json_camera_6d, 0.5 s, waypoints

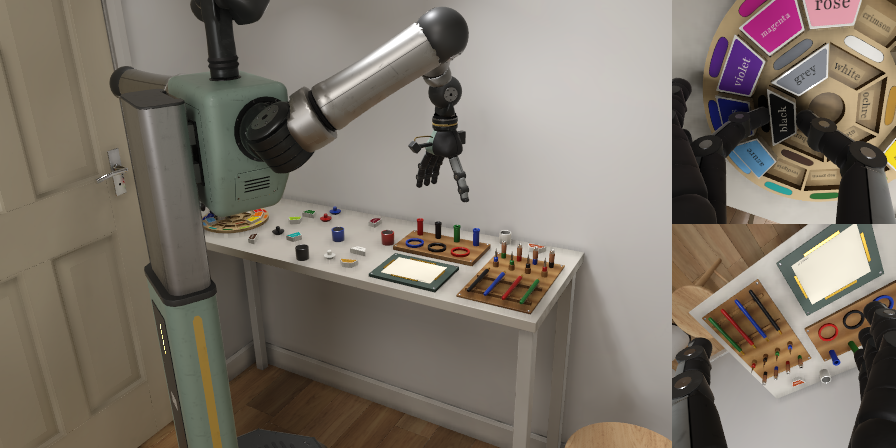R 266 -90 1569, 6 92 38, -48 -31 82, 126, tips 0 -75 145, 23 74 147, 0 74 147, -23 74 147. L -387 -38 2190, 8 83 55, 97 6 -22, 21, tips 0 20 144, 23 -82 143, 0 -19 147, -23 -91 139. Base. Camera 797, -6 -92 -38
{"right": {"position": [0.266, -0.090, 1.569], "rotation": [-0.875, 0.233, -0.424, -0.480, -0.306, 0.822], "gripper": 0.126, "thumb": [0.000, -0.075, 0.145], "index": [0.023, 0.074, 0.147], "middle": [0.000, 0.074, 0.147], "ring": [-0.023, 0.074, 0.147]}, "left": {"position": [-0.387, -0.038, 2.190], "rotation": [0.211, -0.557, 0.804, 0.975, 0.056, -0.217], "gripper": 0.021, "thumb": [0.000, 0.020, 0.144], "index": [0.023, -0.082, 0.143], "middle": [0.000, -0.019, 0.147], "ring": [-0.023, -0.091, 0.139]}, "base": [0.000, 0.000, 0.000]}

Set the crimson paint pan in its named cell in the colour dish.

{"right": {"position": [0.266, -0.090, 1.569], "rotation": [-0.875, 0.232, -0.425, -0.480, -0.306, 0.822], "gripper": 0.126, "thumb": [0.000, -0.075, 0.145], "index": [0.023, 0.074, 0.147], "middle": [0.000, 0.074, 0.147], "ring": [-0.023, 0.074, 0.147]}, "left": {"position": [-0.364, -0.064, 2.173], "rotation": [0.073, -0.544, 0.836, 0.996, 0.000, -0.087], "gripper": 0.037, "thumb": [0.000, 0.029, 0.145], "index": [0.023, -0.096, 0.135], "middle": [0.000, -0.026, 0.147], "ring": [-0.023, -0.101, 0.131]}, "base": [0.000, 0.000, 0.000]}
